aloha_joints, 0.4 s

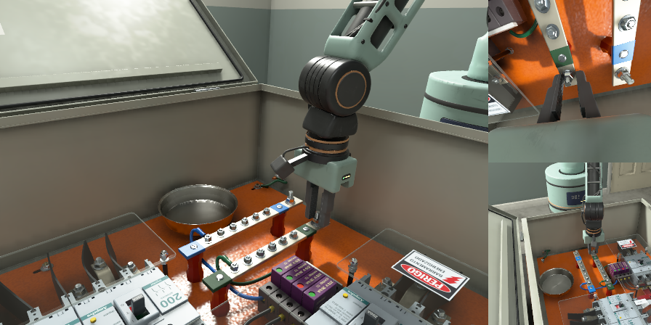R joints -1 62 -10 86 16 33 -12, 636 -60 693, 0 0 -100, -9 -100 0, 19. Torso joints 91. Camera 1043 220 1005, -60 -69 -39, -76 65 2
[-0.013, 1.075, -0.167, 1.507, 0.273, 0.584, -0.206, 0.24, 0.091]

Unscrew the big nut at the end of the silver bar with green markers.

[-0.161, 1.112, -0.389, 1.507, 0.607, 0.644, 0.632, 0.24, 0.091]
